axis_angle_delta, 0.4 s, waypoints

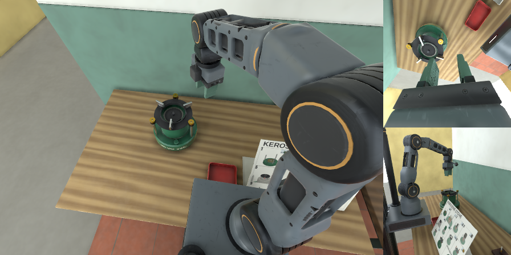R 412 196 409, 0 -2 -100, -80 -61 1, 42. Base. Head 9 58. Camera 8 177 820, 52 8 -85, 16 -99 0

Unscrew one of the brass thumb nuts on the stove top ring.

position: -0.8 10.6 -7.2; rotation: 0.03 -0.01 -1.00 25.1
base: 0.0 0.0 0.0
